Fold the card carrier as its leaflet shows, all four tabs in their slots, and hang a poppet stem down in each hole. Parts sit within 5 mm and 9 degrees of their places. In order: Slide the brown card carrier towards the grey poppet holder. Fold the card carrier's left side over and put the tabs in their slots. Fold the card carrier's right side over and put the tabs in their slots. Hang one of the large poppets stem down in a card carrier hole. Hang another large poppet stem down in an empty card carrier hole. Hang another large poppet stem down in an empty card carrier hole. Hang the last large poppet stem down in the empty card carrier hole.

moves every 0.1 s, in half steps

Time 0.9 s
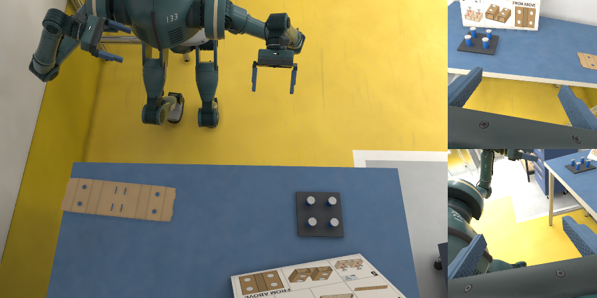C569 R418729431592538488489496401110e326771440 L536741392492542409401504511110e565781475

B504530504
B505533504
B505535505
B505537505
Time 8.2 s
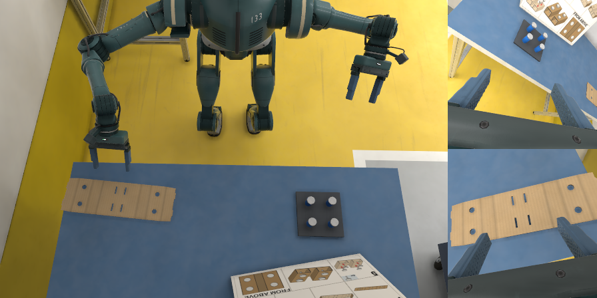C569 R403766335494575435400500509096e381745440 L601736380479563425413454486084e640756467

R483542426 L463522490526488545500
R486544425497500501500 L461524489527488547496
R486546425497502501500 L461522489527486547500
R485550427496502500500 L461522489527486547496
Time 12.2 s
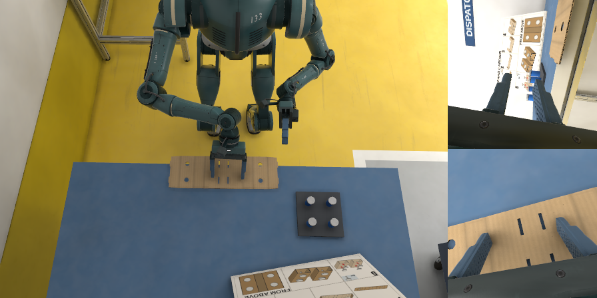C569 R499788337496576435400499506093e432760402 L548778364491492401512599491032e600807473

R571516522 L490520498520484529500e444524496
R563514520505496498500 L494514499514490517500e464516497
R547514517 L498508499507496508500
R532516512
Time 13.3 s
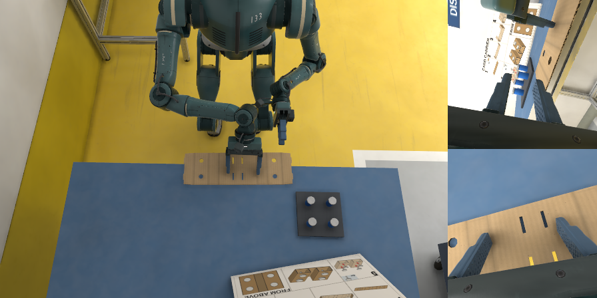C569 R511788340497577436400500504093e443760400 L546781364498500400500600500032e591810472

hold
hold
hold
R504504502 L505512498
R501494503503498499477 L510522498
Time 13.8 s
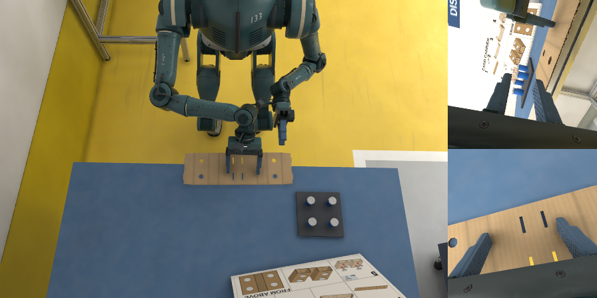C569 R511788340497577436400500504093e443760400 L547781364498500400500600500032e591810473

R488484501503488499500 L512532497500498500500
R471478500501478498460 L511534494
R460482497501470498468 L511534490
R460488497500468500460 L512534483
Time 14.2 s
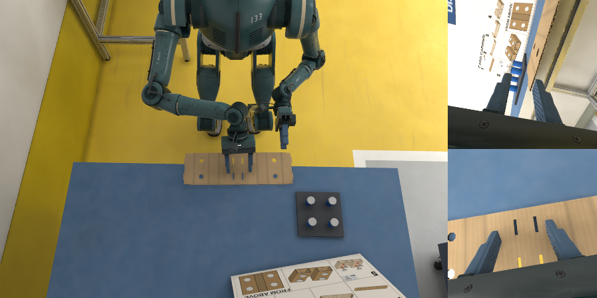C569 R506785340506578437400500491060e435759401 L549788363499500400500600500032e591810477

R459496499500466500462 L508524473500498500500e497502488
R459504499500468500464 L504514467500498500486
R463514499500472500500 L501506465
R471518500500476500500 L502502468
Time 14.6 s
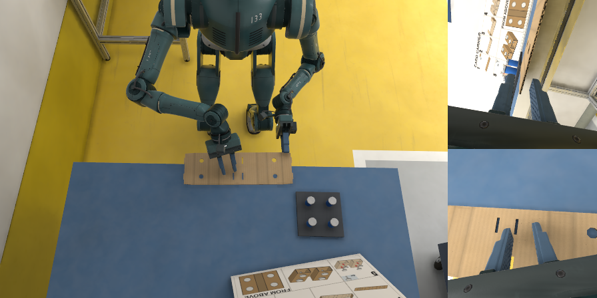C569 R498785340519578440405500469024e422759405 L551792357500500400500600500018e590811473

R484520501501486498500 L502500477500498500500
R491520500501494498500 L500500485500498500482
R498518499500498500500
R498514499
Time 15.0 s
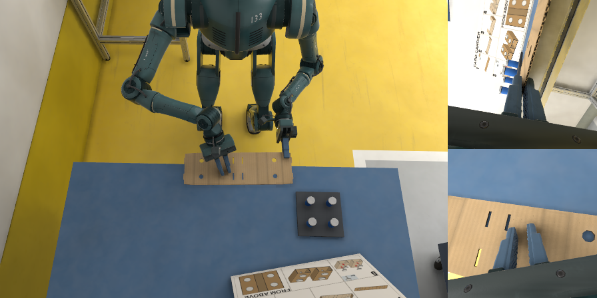C569 R496788340524577441408500462015e418761408 L551792353501500400500600500003e588811470

hold
hold
L501500498
hold
L499498497499500488500
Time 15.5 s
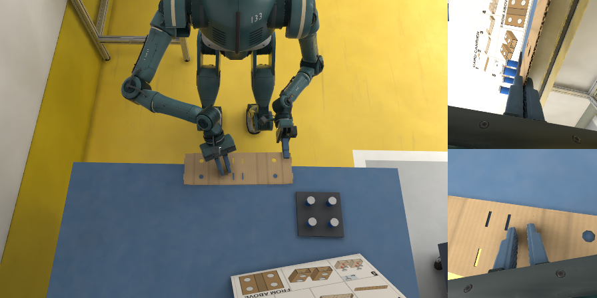C569 R496788340525577441408500462015e418761408 L551792353501500400500600500002e588811469

L498494499499500473500e525492485
L498490499499500455500
L496486498499500440500
L494484499500500428500e546476462
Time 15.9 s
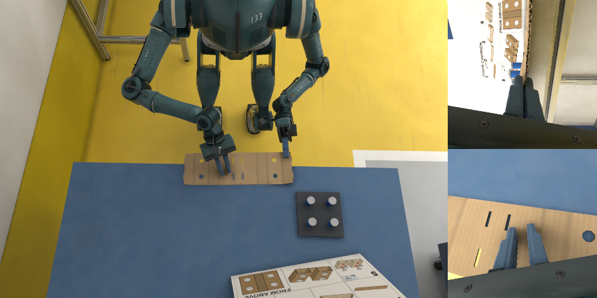C569 R496788340525577441408500462015e418761408 L551790353501500400529596500002e595809465

L492484498500500419500e548470458
L489484499499500416500e542470457
L487484499499500416500e534472459
L485484500499500416500e531472457
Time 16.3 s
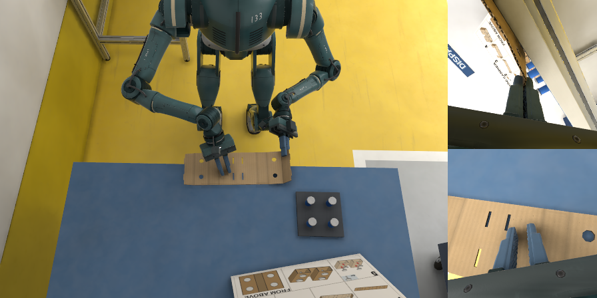C569 R496788340525577441408500462015e418761408 L549786353501500400577564501002e603803456

L485484500499500416500
L483486499501502417500
L481488498499502416500
L480488500499502416500e515474458
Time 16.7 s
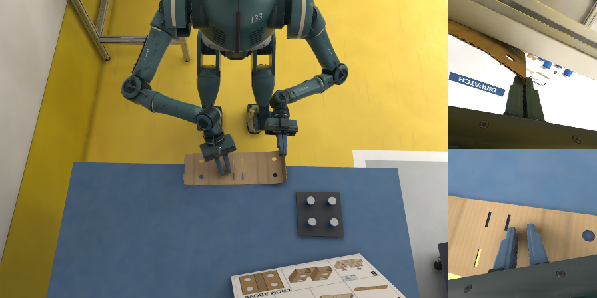C569 R496788340524577441408500462015e418761408 L546783353501500400600509501002e607798448

L478490499499502416500e513472458
L476486500499502416500e507474457
L471484500499502416500e500476458
L468484498498502418500e495478458
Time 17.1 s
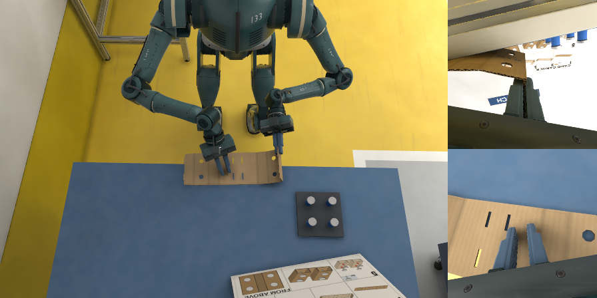C569 R496788340524577441408500462015e418761408 L543780353502500400590457502002e608792439

L465486499500504419500e491478458
L462490500501504417500e487480457
R500514500 L458492500501504417500e483480455
L456496500499504416500e481480456
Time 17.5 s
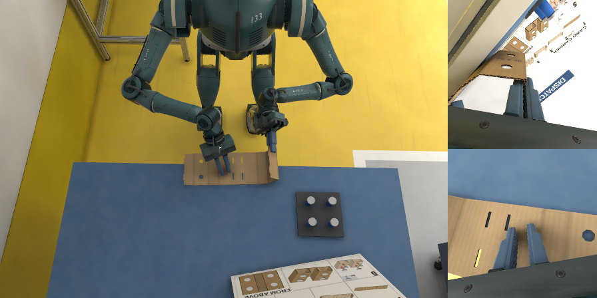C569 R496788340524577441408500462015e418761408 L536777353502500400544410501002e605788430

L456498500501504417500e478478457
L456504500501504417500e476478461
L458508500501504417500e477478463
L458508500499504416500e475476462
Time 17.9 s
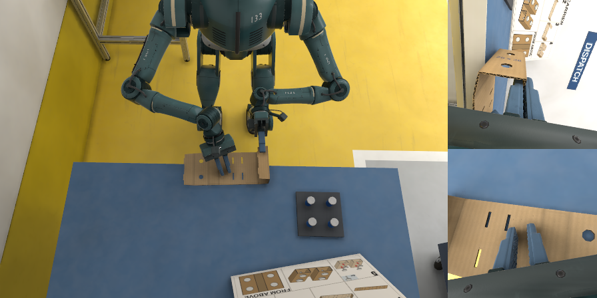C569 R496788340524577441408500462015e418761408 L527777353502500400486401500002e600784421

L458508500499504416500e474474461
L458508500501504417500e473474463
L460512501501504417500e472474465
L462518502501504417500e471474467
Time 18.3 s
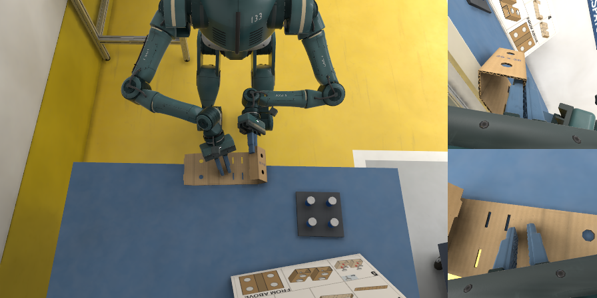C569 R496788340524577441408500462015e418761408 L519779353502500400433426499002e593779413

L462522502501504417500
L466522502500504423500
L473520501500504432500
L482516501500504447500
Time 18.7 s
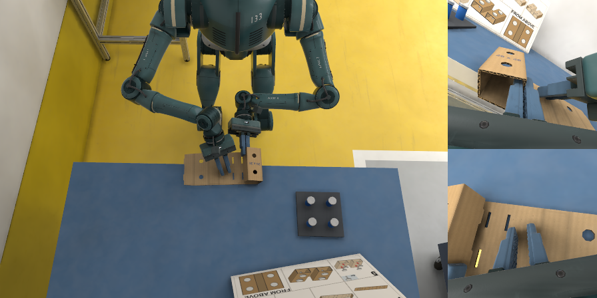C569 R496788340524577441408500462015e418761408 L513783353502500400404472498002e587775408

L488510501499502464500
L495504502499502482500
hold
hold
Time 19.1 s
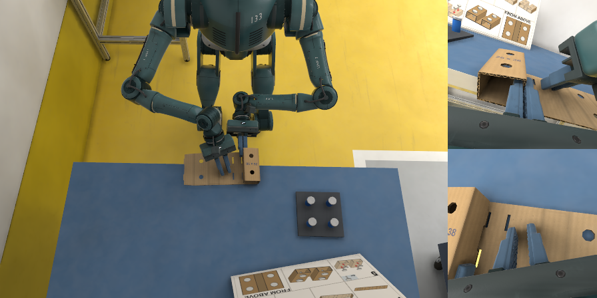C569 R496788340524577441408500462015e418761408 L512784353502500400401489498002e585774406

hold
L494504499500504491500
L492506498499504482500
L492508498498502486500
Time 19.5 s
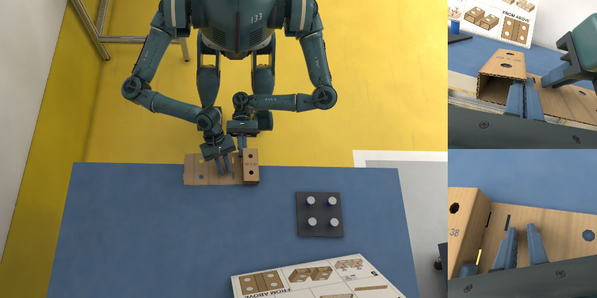C569 R496788340524577441408500462015e418761408 L511785353501500400400495499002e584773406

L496506498499502493500
L501506498
L504502500499502497500
L504502500
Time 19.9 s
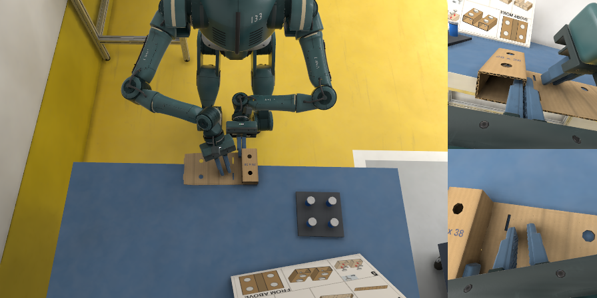C569 R496788340524577441408500462015e418761408 L511786353501500400400499499002e584773406

L504502500
L502504501
L498506499499502497500
L497510501
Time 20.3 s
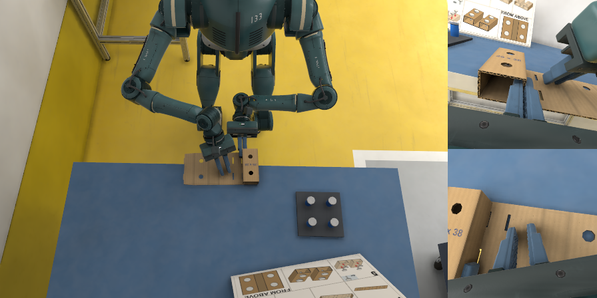C569 R496788340524577441408500462015e418761408 L512786353501500400400500499002e585773406

L497510501
L498510499
hold
hold
R500502500 L499504497
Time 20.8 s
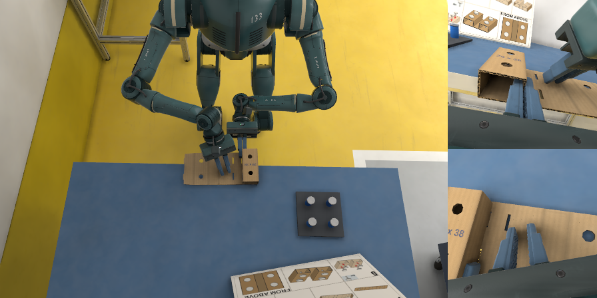C569 R496788340524577441408500462015e418761408 L511787353501499400400501499002e584773406

R500488500 L501500498502502501514
R501470498 L501498498
R500458500503502495500
R496470514516512470500 L500498500
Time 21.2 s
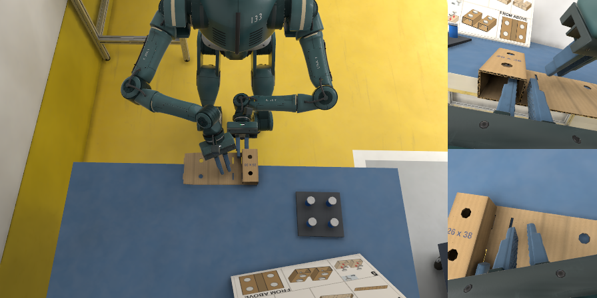C569 R496783340525578442407501462015e418759407 L511786352500500400400501500016e585773406

R490486526533524443503 L500500504e499494497
R486494531542530429500 L500500515
R488494532541530424500 L500500524
R487494529543532425500 L500502533
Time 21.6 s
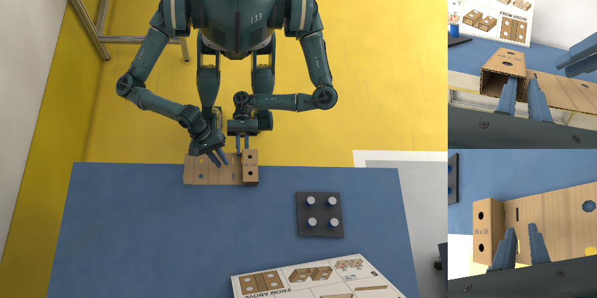C569 R494780346551573455415551486018e410766414 L511786355500500400400500500016e585773406

R485494528542532427500 L501502536
R486492526542532427500 L500500533
R486492526544532428504 L501500527
R484492526544532428500e470542565 L503492521506500501500
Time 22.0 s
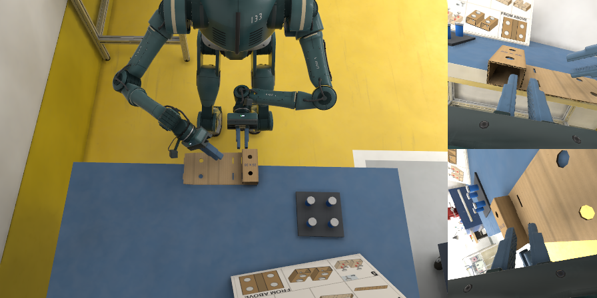C569 R491779352575553460453585525021e403776427 L512786362500500400400501500016e585774407

R481494522546532429500 L506484516513500500500
R482492520545532431500 L511472509521502498500
R483494518546532429500 L515468505525502498500
R482494516546532429500 L516462499527502499500
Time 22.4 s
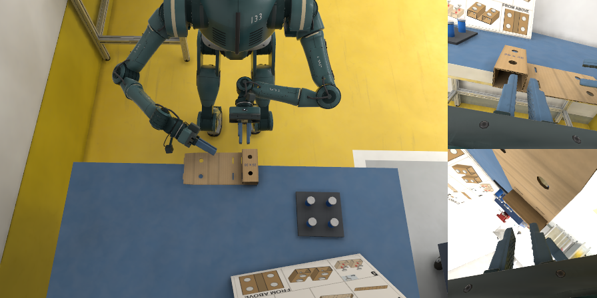C569 R487777356585525454508581558022e398785441 L514781364499513401400501501016e588772406

R481496513546530429504 L514462493528504497500
R480496511546530429500 L513464486528504497500
R480498511545528426504 L511468481525504498500
R478498510543526425500 L508472473525502498500
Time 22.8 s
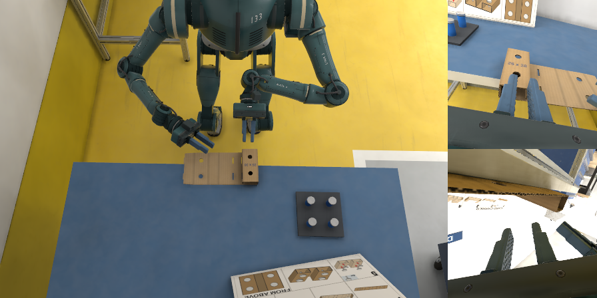C569 R483776359580498440556541572027e399793454 L516774362497532405400502504016e592765405

R476502509543526425500 L508476468527502499500
R476502509541524424500 L507482461528504497500
R474502508540524424500 L505488460528504497500
R473502510539524421500 L502494457527502499500
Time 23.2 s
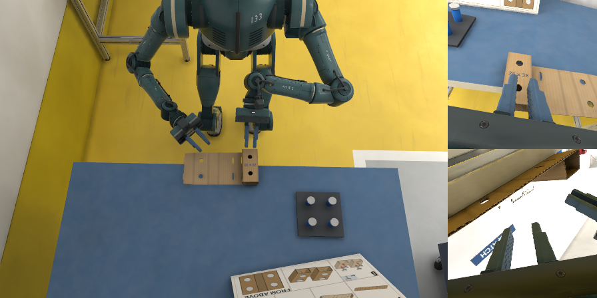C569 R477776361561480423574482564027e405800466 L518770354495550414400502507016e593760403

R472502509539522421503 L500500458527504499500
R472506509539522421500e542526543 L498504457527504499500
R472506509538522423500e537520535 L497508459527504499500
R473508510538524423500e538520526 L495514463525504498500
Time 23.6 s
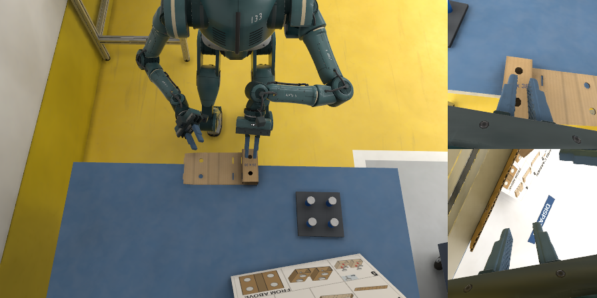C569 R471777363534476409556428540030e413806475 L517770345493566426400500509016e591756401

R473512510540524424500e539520520 L498516466521502498500
R476514509540524428500e542520513 L497516477516502499500
R478514510537522433500e545518507 L499512488
R483510508529518452500e537514501 L499506497504500500500
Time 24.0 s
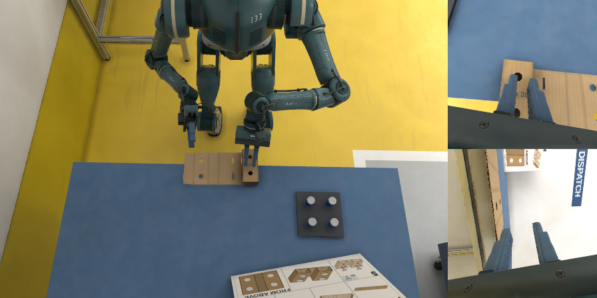C569 R466780365509492401514401509030e422810478 L517773340493575434401500511016e588755400

R489506504519512469500e527510499
R495504502508506486500
hold
R500500500
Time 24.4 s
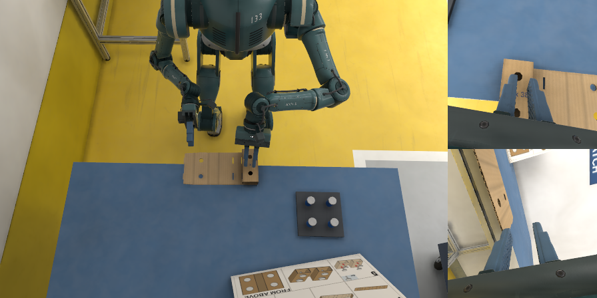C569 R465781365503500400500400500030e425811478 L517774341493576435401500511016e588755400

R501500498500500500500
hold
R500500500
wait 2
R500498500
hold
